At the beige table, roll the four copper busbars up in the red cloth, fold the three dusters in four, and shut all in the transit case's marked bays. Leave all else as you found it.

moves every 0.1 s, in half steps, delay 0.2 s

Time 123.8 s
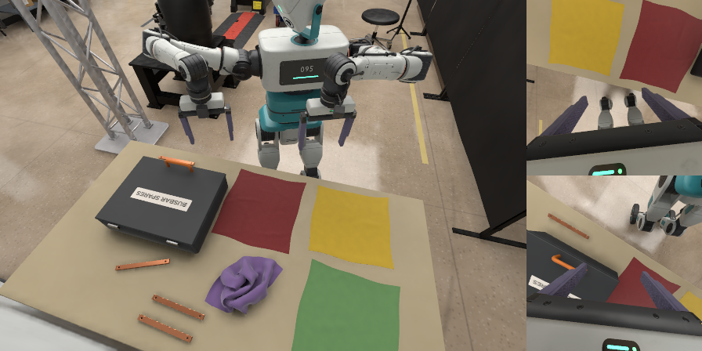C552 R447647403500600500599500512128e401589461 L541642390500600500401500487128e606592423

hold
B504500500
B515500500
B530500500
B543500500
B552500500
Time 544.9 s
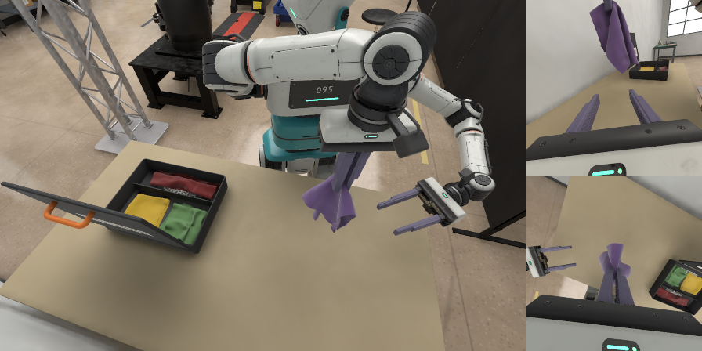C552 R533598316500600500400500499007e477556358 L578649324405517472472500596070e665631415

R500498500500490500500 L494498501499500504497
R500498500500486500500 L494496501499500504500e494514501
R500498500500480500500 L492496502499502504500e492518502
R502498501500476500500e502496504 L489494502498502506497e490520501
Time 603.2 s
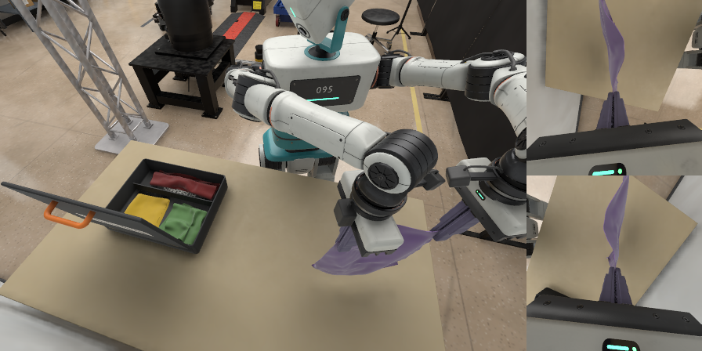C552 R535620294500600500510500401002e491569353 L586619300500600500488500599002e617569367

hold
hold
hold
hold
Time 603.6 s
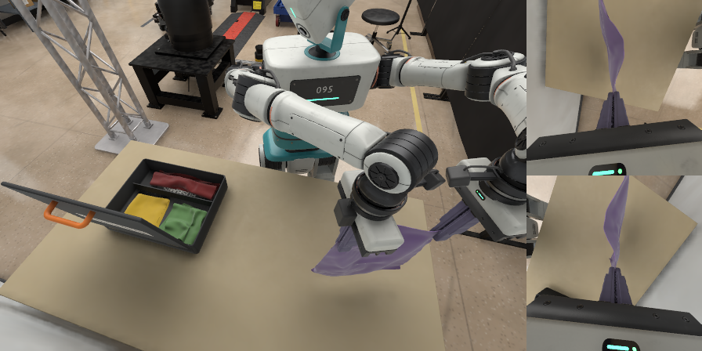C552 R535620294500600500510500401002e491569353 L586620300500600500489500599002e617569367

hold
hold
hold
hold
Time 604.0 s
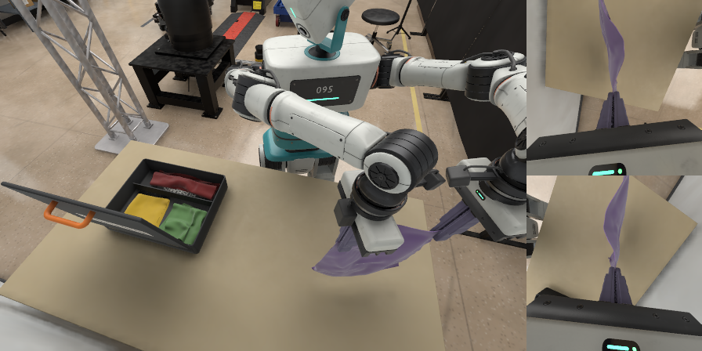C552 R535620294500600500510500401002e491569353 L586620300500600500489500599002e617569367

hold
R500506500 L503506499
R499514502 L504512501
R497524501 L504524501
R494532501 L505534503
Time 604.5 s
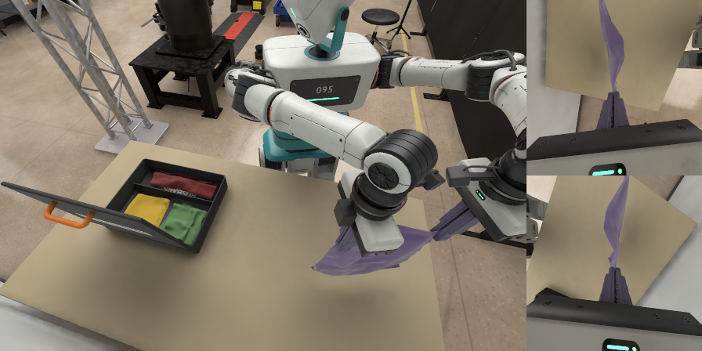C552 R535620294500600500510500401002e490569353 L587620300500600500489500599002e617569367

R492540505 L506540509e524508506
R492544512498500499500e462496496 L503542517e531504511
R494542527496500499500 L497540529497500501500
R494538542496500499500 L494540542496500499500
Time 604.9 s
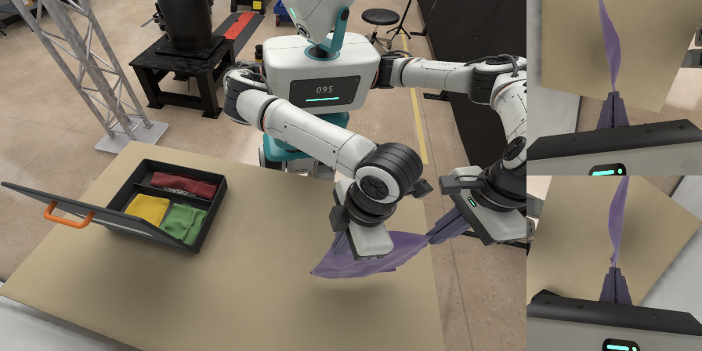C552 R534627295500600500510500401002e485570351 L588627301501600500489500599002e621571367

R496536550496498499500 L493538548496500499500
R494538549496498499500 L494536546494500501500
R495538544496500499500 L495538544494500501500
R496538543494500498500 L496538543496500499500e532502521
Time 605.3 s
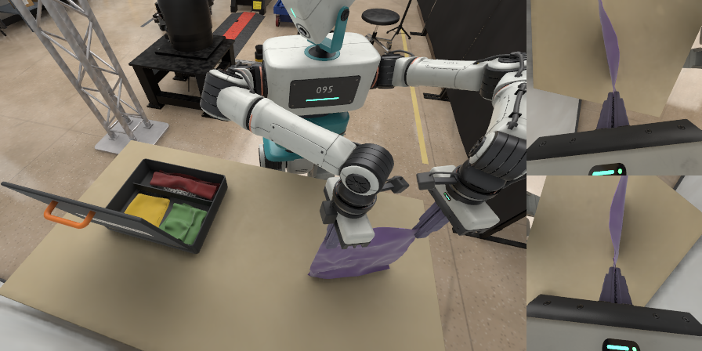C552 R533636303500600496510496401002e474567352 L587636309501600496489504599002e631572372

R496540543494500498500 L494540542496500499500e526500519
R494540542496500499500 L494538542496500499500
R494538542496500499500 L496538543496500499500
R496538543 L497540541496500499500
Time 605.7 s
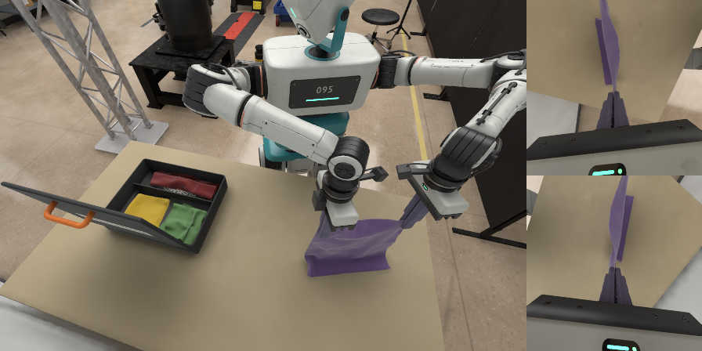C552 R532644312500600492510492401002e466565353 L586643318501600492489508599002e639573376

R494538542498500499500 L494540542496498499500
R494540542496500499500 L494538542497498501500
R493540543 L494540542497500501500
R495540544 L496540543
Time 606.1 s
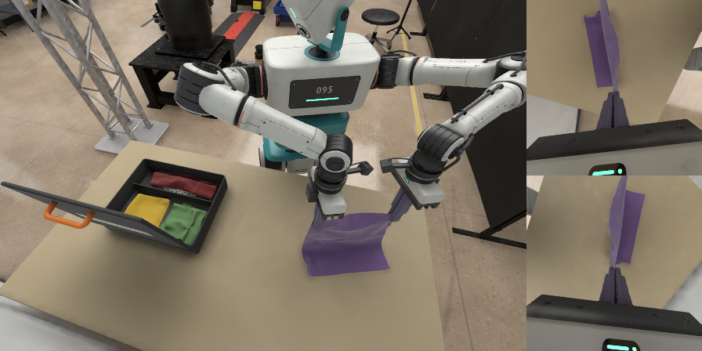C552 R531653322501599488510488401002e462565354 L585653328502599488488512599002e644575380

R495540544498500499500e502498501 L495540544e510506507
R496538543e504496501 L495538544e507504504
R496536543502498501500e507502497 L496536543
R494536542504498501500 L496536543503500499500
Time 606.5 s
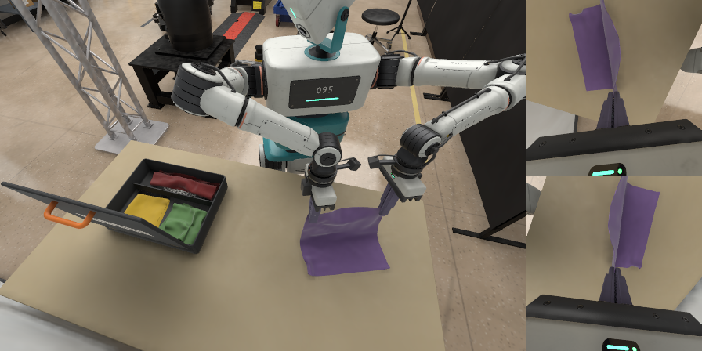C552 R530663332501599486510486401002e461565354 L584662338502599486488514598002e647577381

R495532537504500501500 L495532537504500501500
R496524528 L495524530504500501500
R499516521503500499500 L499516521
R498510513503500499500 L500510512502500501500
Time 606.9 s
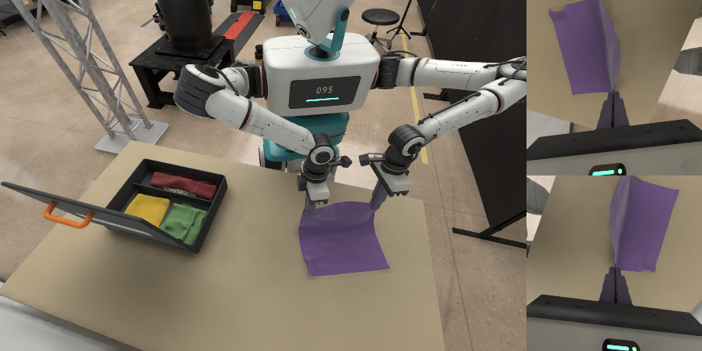C552 R529670341501599488510488401002e463566354 L583670347502599488488512599002e648579381

L499506504
hold
hold
hold
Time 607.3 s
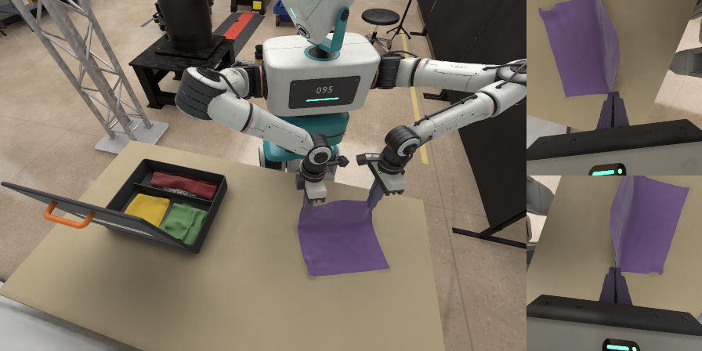C552 R528673344501599489510489401002e463567353 L582673350501599489489511599002e648581381

R501498496 L499498497
R501496491502500501500 L502494494503500499500
R500492486506500502500 L503490485504500501500
R500490478509500501500 L504490476506500502500
R500490471509500501500 L505490470509500501500
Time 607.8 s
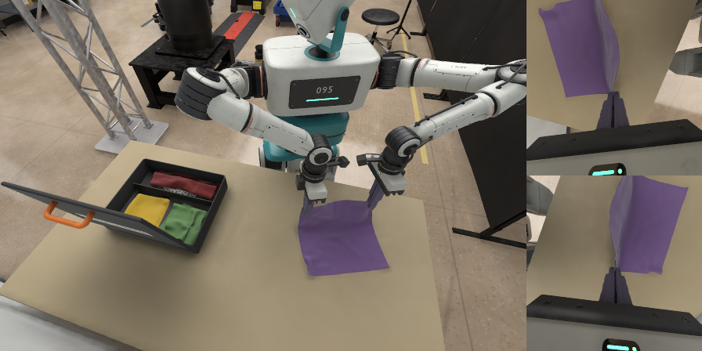C552 R528672343501599490510490401002e463567353 L583672350502600490489510599002e648581381

R500490464509500501500 L504490464512500500500
R501492458509500501500 L505492460511500502500
R501494455509500501500 L507494457509500501500e482500484
R502496456509498501500 L507498457509500501500
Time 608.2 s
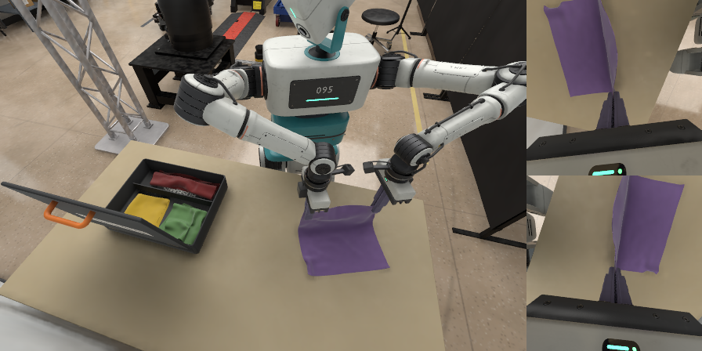C552 R528670337500600497510497401002e462570352 L583670343501600498489503599002e646581379

R502500456509498501500 L505500456509498501500
R504506457509500501500 L507506457509498501500
R503512459509500501500 L507510457511500502500
R502516461509500501500 L506514458512500500500
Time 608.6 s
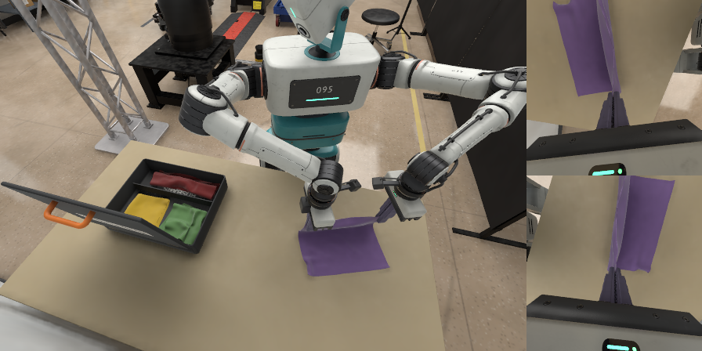C552 R529669328500600504511504401002e463575349 L585669335500600504489496599002e642583375

R502518461509500501500 L505518460510500499500
R504522462509500501500 L504522462507500500500
R504524464506500502500 L504526464507500500500
R503528466506500502500 L506528466509500501500e463524476
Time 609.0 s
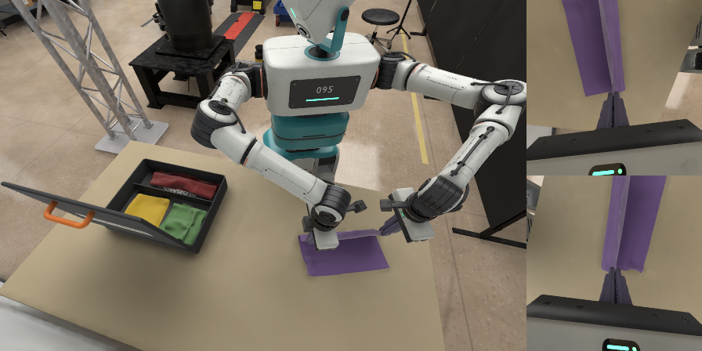C552 R529672318499599512510512401002e469582346 L586672324499599514489486598002e636587369

R502532468507500500500 L506530468509500501500e460524476
R503534471507500500500 L504534469509500501500
R501534472506500502500 L504536472507500500500
R503536473506500502500 L503536473507500500500
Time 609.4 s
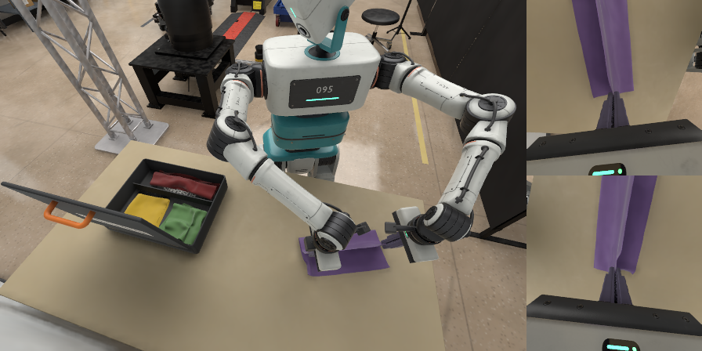C552 R530679311498598519510519402002e476591344 L587678317498598521489479597002e627593364

R503536478506500502500 L504534476507500500500
R502532482 L502532482
R502526487502500501500 L502526487502500501500
R501516491 L501518491
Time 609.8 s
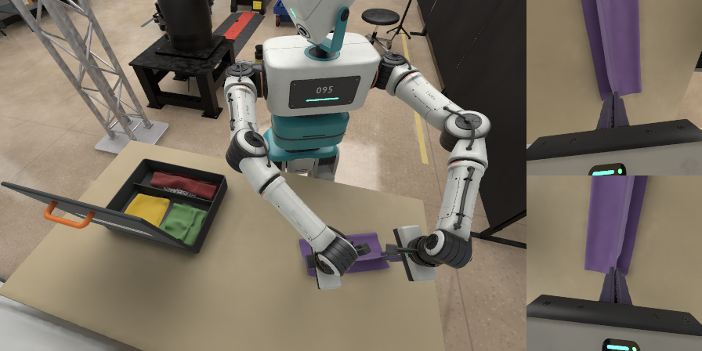C552 R530686305498597524510524404002e486601344 L587686311497596528489472595002e617602359

R501510496 L502510494
L501504498
R500502500 L500502500501500498500
hold
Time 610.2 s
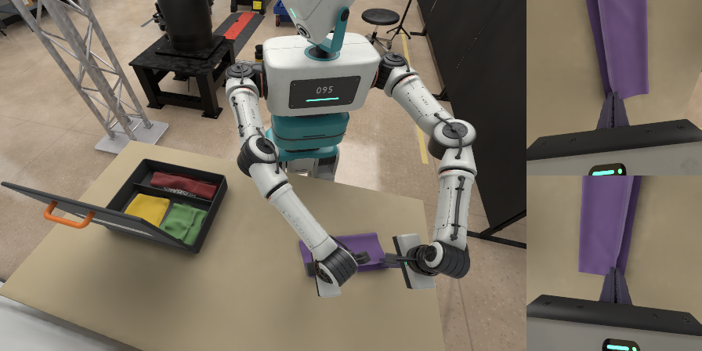C552 R531691303497597525510525404002e490606345 L588691309497596528489471595002e613607358

hold
hold
hold
R499500502500500500510 L502498501500500500510
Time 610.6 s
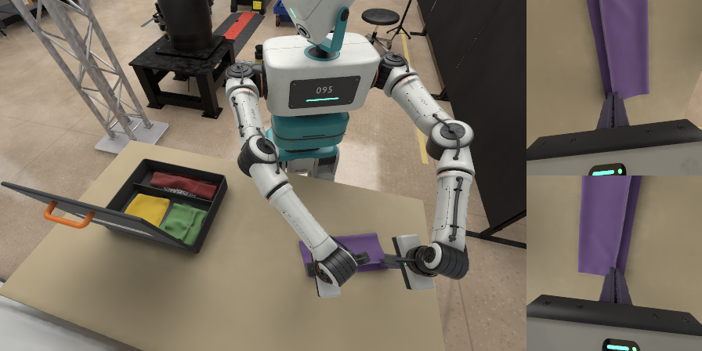C552 R531691303497597525510525404002e491606345 L588691308497596529489471595002e612607358

R501500503500500500521 L501498503500500500521
R501500503497500501500 L499500502497500501500
R499500502496500499531 L499500502496500499537
R499500494491500499500 L501500496491500499500
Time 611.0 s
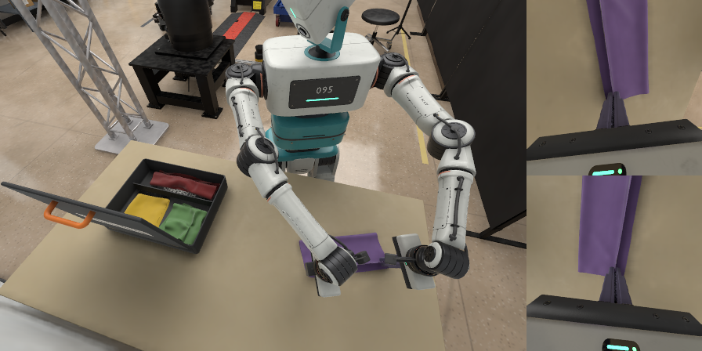C552 R531691303497597525510525404009e490606345 L588691309497596529489471595002e613606358

R502500487487500498500 L502500489487500498510
R503500478482500498500 L504502479482500498500
R505502470482500498500 L503502471481500500500
R505502467483500496500 L502502468482500498500e507486500
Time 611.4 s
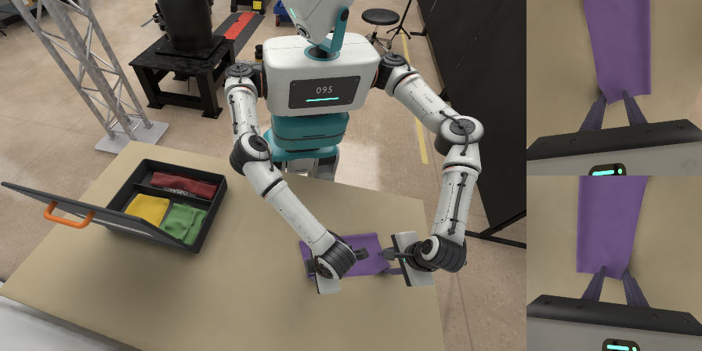C552 R531691302498598518510518402040e486603344 L588691308498598522489478597040e617604359

R504502469485500497500 L504502469485500497500
R501500469487500498500e502488501 L504500472487500498500
R501500472488500500500 L506500473488500500500
R504496476491500499500 L505496477491500499500
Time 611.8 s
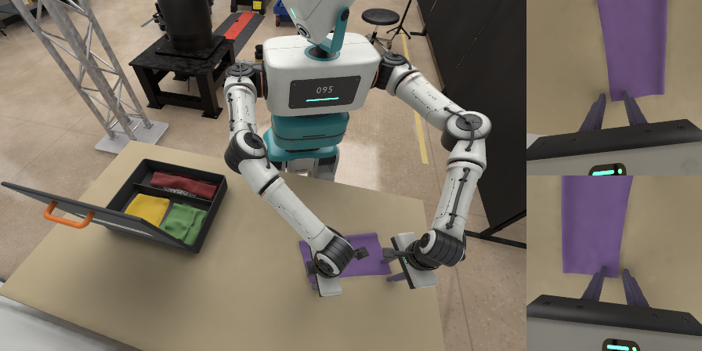C552 R531691295499600505510505401040e483601344 L588691301500600509489491599040e619602360

R503492481494500498500 L503492481493500500500
R500488486494500498500 L503486485
R501486491 L505486489496500499500
R500488493497500501500 L502490494
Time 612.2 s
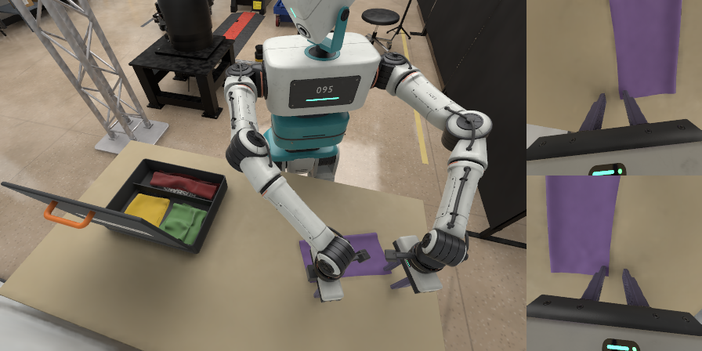C552 R532690290500600499510499401040e485599344 L589690296500600502489498599040e620601360

R501492496 L502494497
R501496498 L501496498
hold
hold
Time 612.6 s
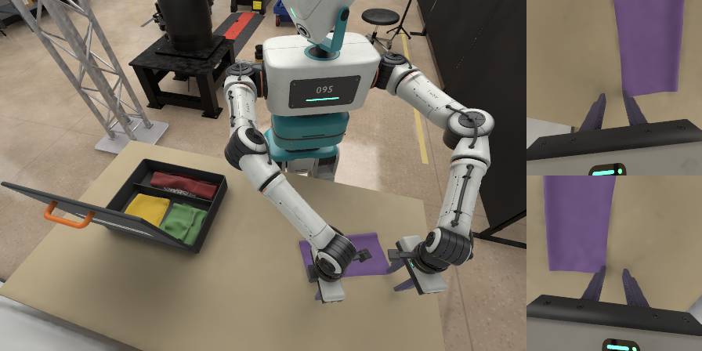C552 R532688288500600496510496401040e484598344 L590688294500600500489500599040e620600360

hold
R502496501500502500503 L503496502
R502490504500506500506 L508490503
R506480506503510499500 L516482505
R509470508504514501512 L522474510
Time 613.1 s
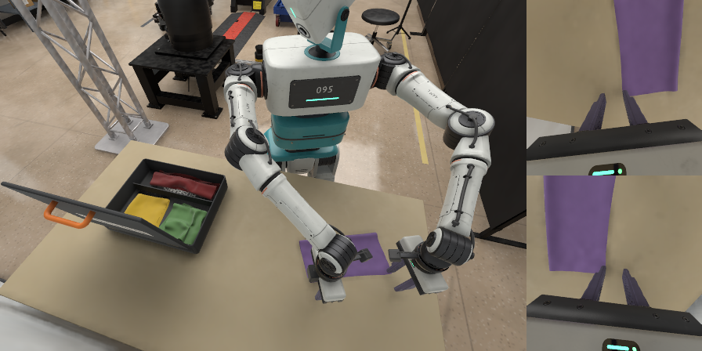C552 R532687288500600496510496401040e484597344 L590687294500600500489500599040e620600360

R513462513504520501500 L530466513
R515460517503526499505 L533462515
R515468517503528499500 L534462517e531468518
R515478517502528501504 L531466518
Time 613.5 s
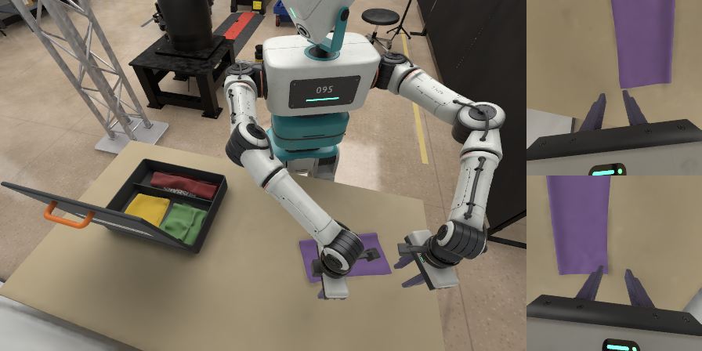C552 R534681290500600498498498400052e485594345 L595682296500600500489501599040e626596363

R517486518502526501500 L528472519
R517490518500526500504 L526476519
R516492520500528500500 L524476518
R516494520500528500504 L524478518
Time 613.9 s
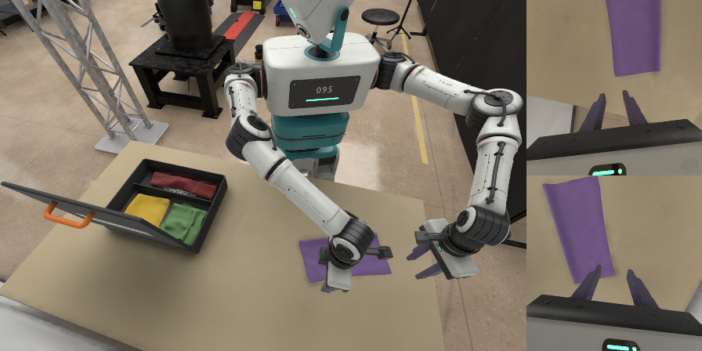C552 R538676294499600500477500403061e486590345 L602674300500600499489501599040e633590367

R516494520500528500500 L524480518
R515494522500528500503 L523482520
R516494523501528498500 L521482519
R516494523501528498503 L520482518
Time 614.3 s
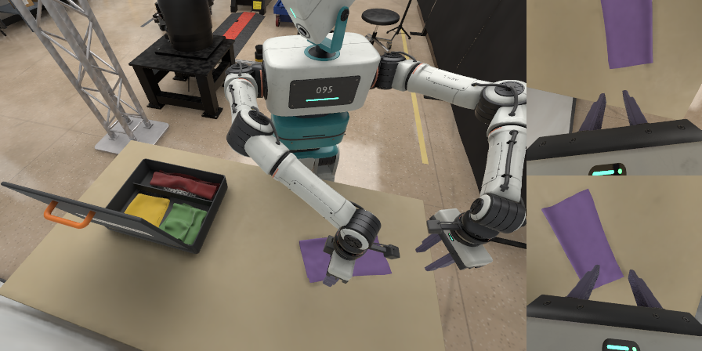C552 R541674298499600499459499409069e487587346 L607670304500600499489501599040e639587371

R515496522500526500500 L518484519
R515498522500526500504 L517486521
R515498524500528500500 L517486518
R515498524500528500503 L515488517
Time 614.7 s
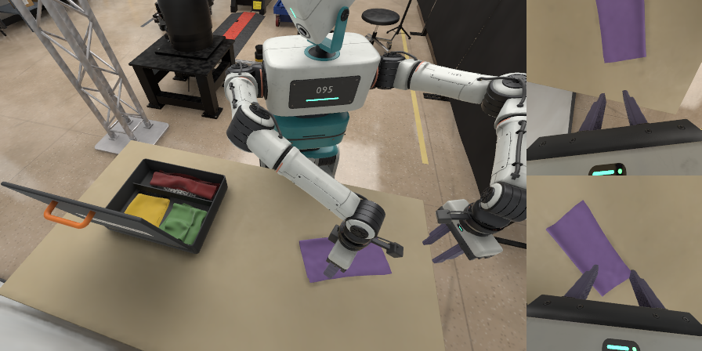C552 R545673303500600500438499421075e487584347 L612665308500600500489500599040e644585375

R515500524500528500500e510482507 L514490519
R514500526500528500503 L516490520
R514500526500528500500 L514490519
R512502525502528501503 L513492516
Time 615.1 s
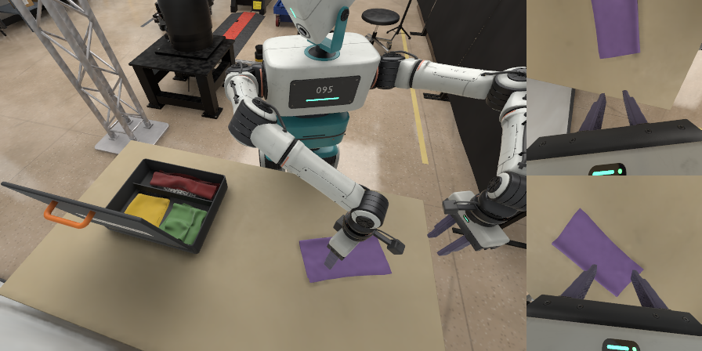C552 R548673309500600500423499437082e489581348 L616663312500600499489501599040e648584379

R514504526500526500500 L513492516
R515504529500526500503 L512492518e511490517
R514506530500528500500 L511492517
R512508529501528498503 L511494517
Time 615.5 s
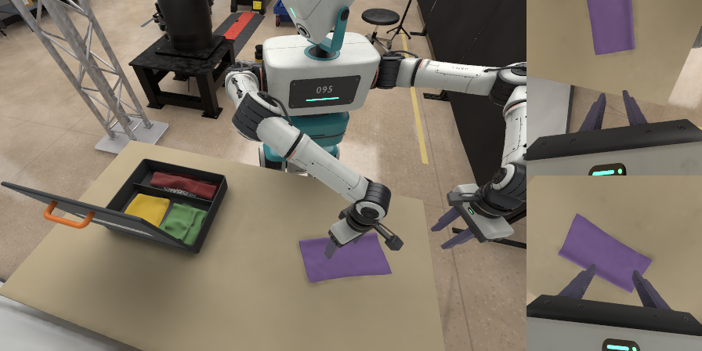C552 R551673314499600500411499455088e491578349 L619661316500600500489500599040e652583383

R512508529501526498500 L511496517
R512508529500526500500 L510496514
R510508525500522500500 L508496513
R508506520500518500500 L505498510
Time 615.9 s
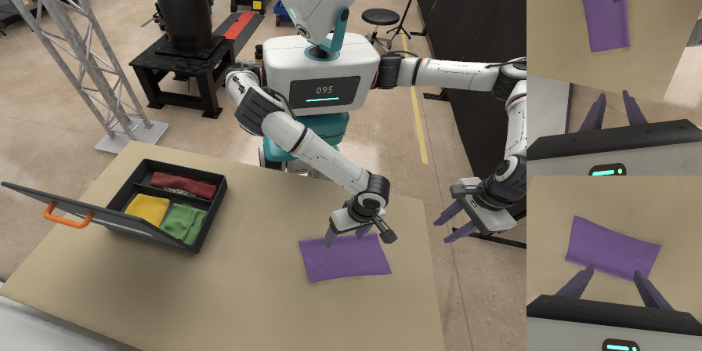C552 R554675321500600500403500474094e492576350 L621659320500600500489500599040e654582387

R506504513500512500500 L503498507
R505502508502506501503 L502498504
R502502504
R499502502500500500500
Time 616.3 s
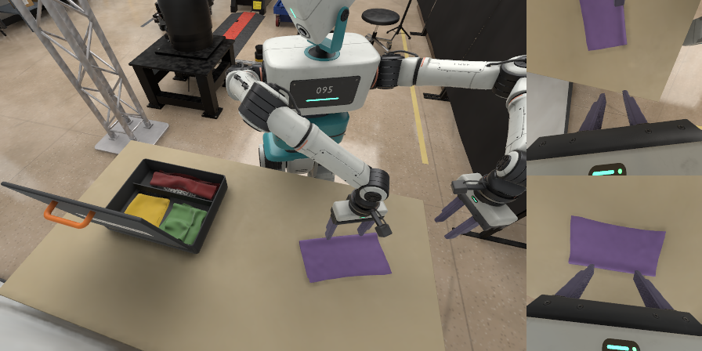C552 R556676325500600500401500489094e495574351 L623659322500600500489500599040e656582389

hold
hold
hold
hold
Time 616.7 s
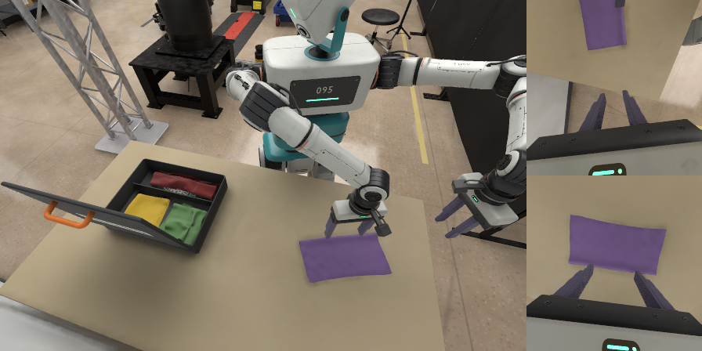C552 R556676326499600500401500489097e495574351 L623659322500600500489500599040e656582389

R502504501
R502508501
R501516503
R499524504
R501532506e497524491
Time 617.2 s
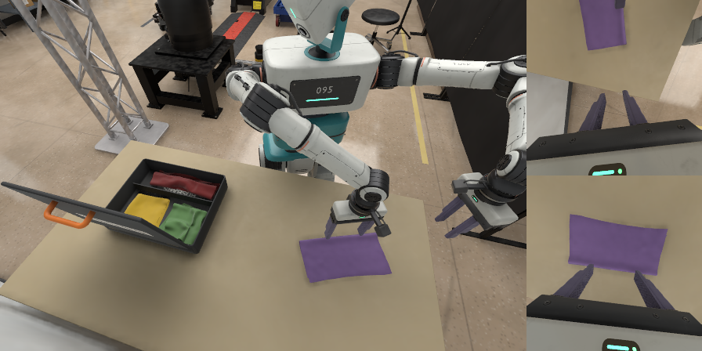C552 R556677326499600500401499489097e495575351 L623659322500600500489500599040e656582389

R501538506e498530489
R499540504e503526492
R499538504e500528493
R499532504e498530492
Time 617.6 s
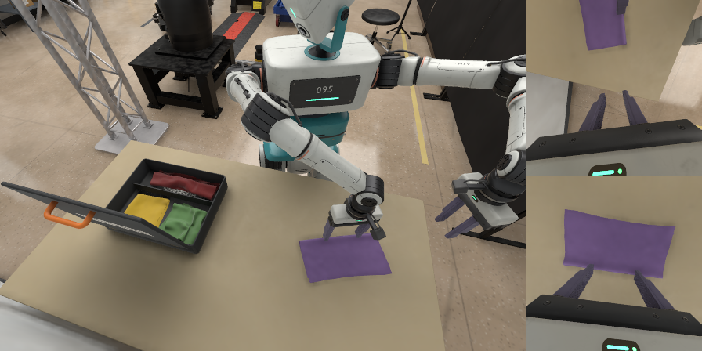C552 R556685327499600500401500489097e495580350 L623659322500600500489500599040e656582389

R501526503e497524493 L500500500
R500518500e498516496
R501512503500500500497
R501510503
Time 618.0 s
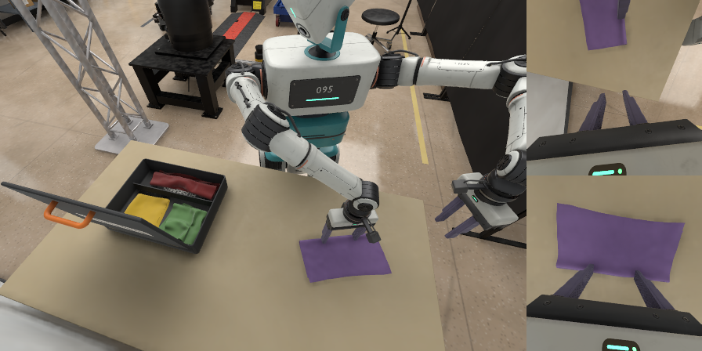C552 R556691328499600500401499489096e495585348 L623659322500600500489500599040e656582389

hold
R500500500500500500509
hold
hold
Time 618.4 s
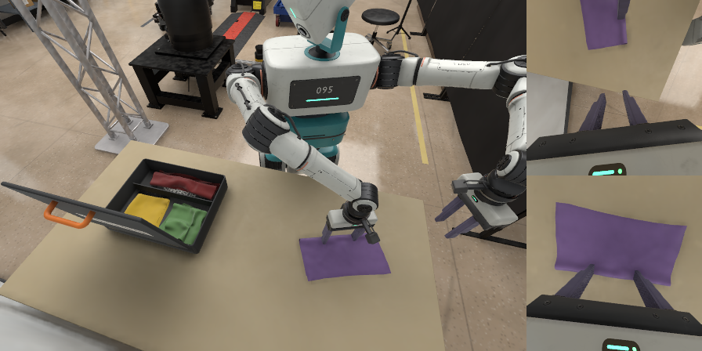C552 R556693328499600500401499489094e496587348 L623659322500600500489500599040e656582389

hold
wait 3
R500504500
R500506500
R500506500
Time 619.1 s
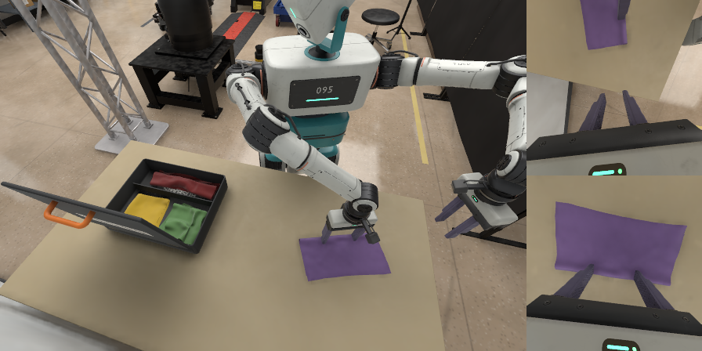C552 R556693328499600500401499489095e496587348 L623659322500600500489500599040e656582389

hold
R500506500500500500500
hold
R497506501
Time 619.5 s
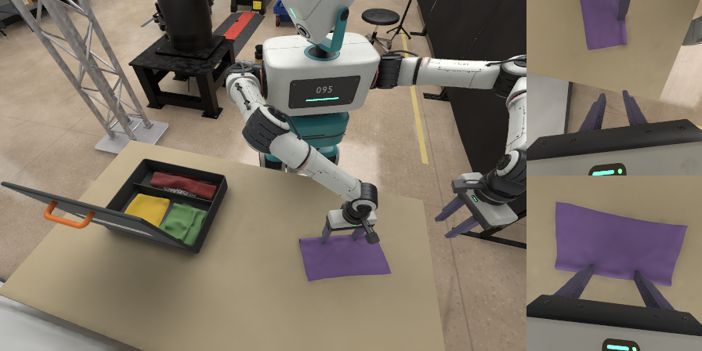C552 R556693328500600500401500489095e495587348 L623659322500600500489500599040e656582389

R497506501500500500493
hold
R500506500502500501493
hold
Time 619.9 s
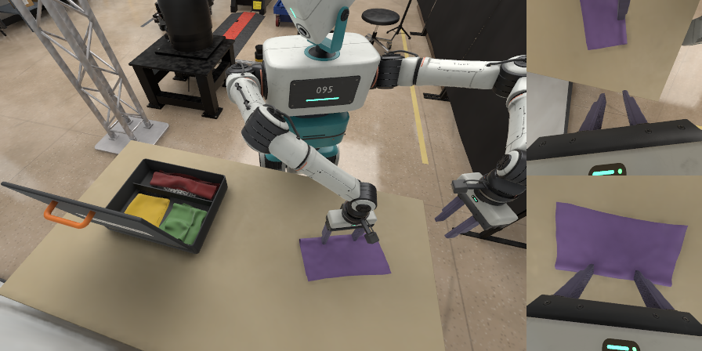C552 R556693328500600500401500489095e495587348 L623659322500600500489500599040e656582389

hold
hold
R499504502500500500491
hold
R497506501
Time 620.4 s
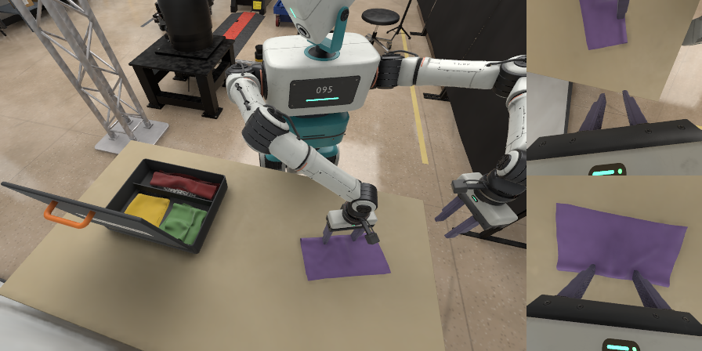C552 R557693328500600500401500489089e495587348 L623659322500600500489500599040e656582389

hold
R499506502502502501492
hold
R499506502500500500500
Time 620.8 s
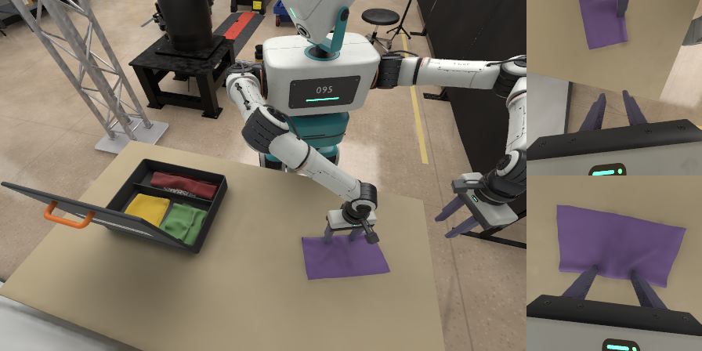C552 R556693328500600500401500489072e495587348 L623659322500600500489500599040e656582389

hold
R499506502500500500492
hold
hold
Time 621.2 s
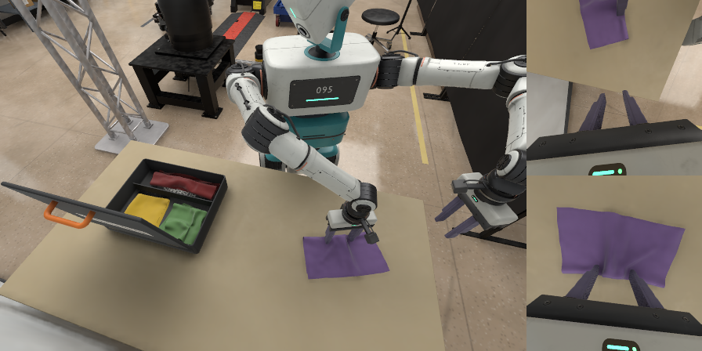C552 R557693328500600500401500490064e495587348 L623659322500600500489500599040e656582389

hold
R499504502502500501492
hold
R499506502
hold
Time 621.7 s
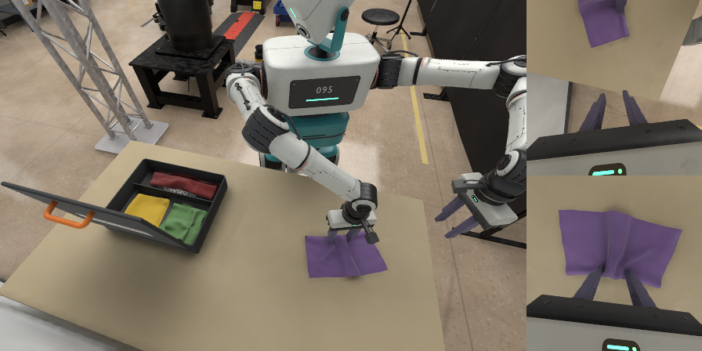C552 R556693328500600500401500490056e495587348 L623659322500600500489500599040e656582389

R499506502500500500492
hold
hold
hold
R499504502502500501492
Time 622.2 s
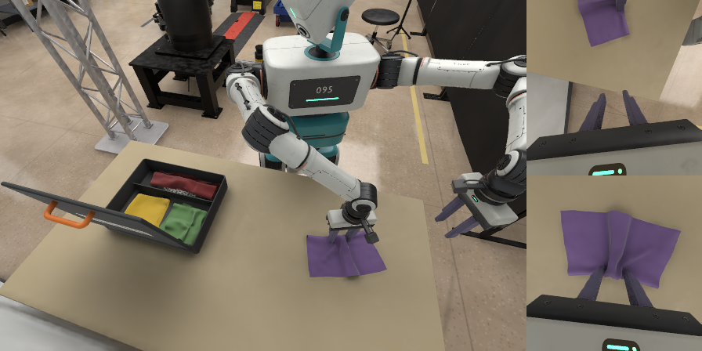C552 R557693328500600500401500490048e495587348 L623659322500600500489500599040e656582389

hold
hold
R499506502
R500506500500498500492
hold
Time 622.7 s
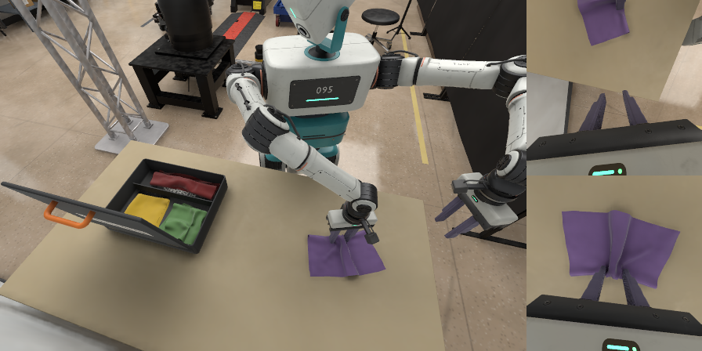C552 R557693328500600500400500490040e495587348 L623659322500600500489500599040e656582389

hold
R497506501
R497506501500500500493
hold
